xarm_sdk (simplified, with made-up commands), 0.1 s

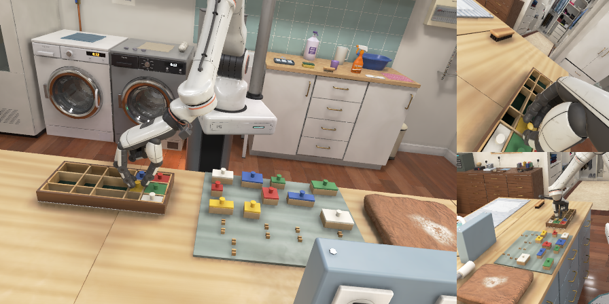R 501 -350 60, 1 -4 -100, -22 -98 4, 12, tips 21 50 176, 34 82 178, 9 84 178, -15 61 79, -31 60 72. Base. Camera 1259 -342 579, -84 26 -48, 23 96 12
arm.set_servo_cartesian([500.8, -349.7, 59.8, 177.8, -1.2, -12.4])
arm.set_gripper_position(74)
arm.move_thumb(20.6, 49.7, 175.7)
arm.move_index(34.1, 81.6, 178.0)
arm.move_middle(9.0, 84.1, 177.7)
arm.move_ring(-14.8, 60.8, 79.2)
arm.move_little(-31.2, 59.6, 72.3)
base.move(0.0, 0.0, 0.0)

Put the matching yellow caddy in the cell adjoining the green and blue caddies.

arm.set_servo_cartesian([500.7, -349.0, 63.3, 177.8, -1.2, -12.4])
arm.set_gripper_position(83)
arm.move_thumb(20.8, 49.3, 175.7)
arm.move_index(34.1, 83.8, 178.0)
arm.move_middle(9.0, 84.9, 177.8)
arm.move_ring(-14.3, 60.3, 80.7)
arm.move_little(-31.7, 59.6, 74.8)
base.move(0.0, -0.1, 0.0)
